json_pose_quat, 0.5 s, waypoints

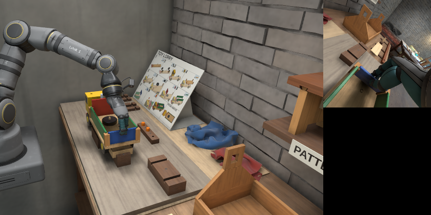R 415 -200 147, 4 0 -100, -9 -100 0, 4, tips 12 28 104, 20 43 106, 5 45 104. Camera 147 -914 576, 45 79 -41, 88 -47 6
{"arm": {"position": [0.415, -0.200, 0.147], "rotation": [0.000, -0.999, 0.046, -0.019], "gripper": 0.004, "thumb": [0.012, 0.028, 0.104], "index": [0.020, 0.043, 0.106], "middle": [0.005, 0.045, 0.104]}}

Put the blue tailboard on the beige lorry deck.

{"arm": {"position": [0.435, -0.176, 0.176], "rotation": [0.001, -1.000, -0.005, -0.015], "gripper": 0.039, "thumb": [0.012, 0.012, 0.104], "index": [0.020, 0.068, 0.104], "middle": [0.005, 0.063, 0.105]}}
